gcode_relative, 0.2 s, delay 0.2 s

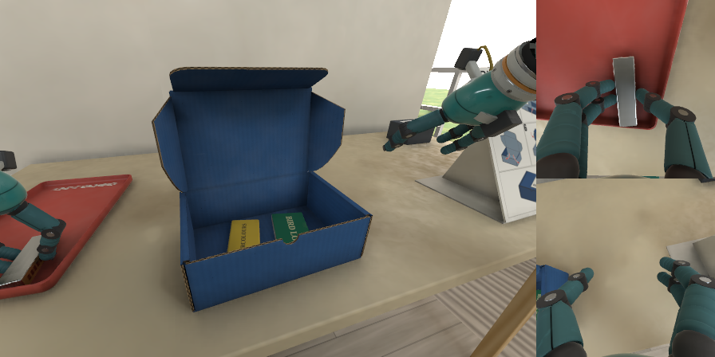R 518 -355 943, 70 -4 -71, -6 -100 0, 91, tips 0 -54 146, 12 54 146, -12 53 147. L 494 277 823, 17 2 -99, 9 -100 0, 26, tips 0 22 145, 12 -23 146, -12 -19 146. Base. Head -11 26. Camera 198 -17 1059, 88 -17 -44, -19 -98 0

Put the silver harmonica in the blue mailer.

T1 G91 G1 X0.0 Y0.0 Z0.0 A0.0 B0.0 C0.0 S91.0
T2 G91 G1 X-1.6 Y-0.2 Z9.6 A0.0 B0.0 C0.0 S8.1
T2 M100 (thumb) 0.0 -1.2 0.5
T2 M100 (middle) 0.0 1.7 -0.5
